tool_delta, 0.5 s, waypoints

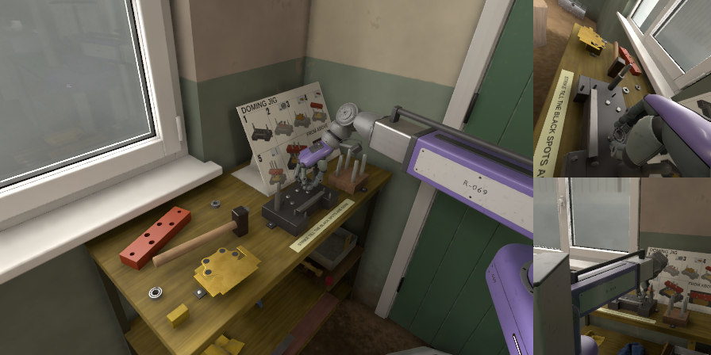R 145 534 791, 2 100 1, -98 2 -21, 21, tips 15 29 122, 25 65 123, 7 65 122, -8 28 65, -17 31 57. Base. Camera 1367, 1 55 84, 100 -3 0

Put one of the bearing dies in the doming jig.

R501501501500500500485t502513496i498491498m500495498r500500499l501500501 B500500500
